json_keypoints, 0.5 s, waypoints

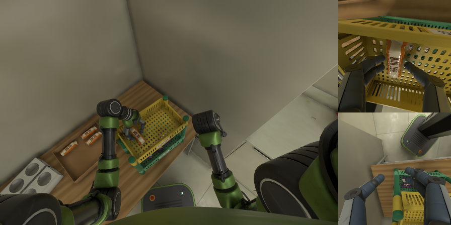R 365 -225 318, -1 0 -100, -64 77 0, 44, tips 0 -31 146, 12 30 146, -12 30 147. L 428 114 276, -28 -3 -96, 52 -85 -12, 42, tips 0 30 145, 12 -29 147, -12 -29 147. Base. Camera 99 -10 1021, 50 -7 -86, -14 -99 0
{"right": {"points": [366.0, -224.1, 437.8, 385.9, -249.2, 317.8, 344.8, -199.9, 317.8], "thumb": [0.0, -31.0, 145.6], "index": [11.5, 30.3, 146.4], "middle": [-11.5, 30.3, 146.9]}, "left": {"points": [461.5, 118.2, 391.0, 443.7, 88.2, 272.1, 411.7, 140.6, 279.8], "thumb": [0.0, 30.1, 145.4], "index": [11.5, -28.8, 146.5], "middle": [-11.5, -28.8, 146.5]}, "base": [0.0, 0.0, 0.000]}

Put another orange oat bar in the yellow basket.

{"right": {"points": [365.3, -223.4, 438.1, 385.5, -248.8, 318.1, 344.1, -198.9, 318.1], "thumb": [0.0, -31.8, 145.8], "index": [11.5, 30.8, 146.7], "middle": [-11.5, 30.2, 146.8]}, "left": {"points": [461.6, 119.2, 454.9, 443.9, 87.9, 336.3, 411.4, 140.9, 343.6], "thumb": [0.0, 30.2, 145.3], "index": [11.5, -28.2, 146.4], "middle": [-11.5, -29.3, 146.3]}, "base": [-0.1, 0.3, 0.000]}
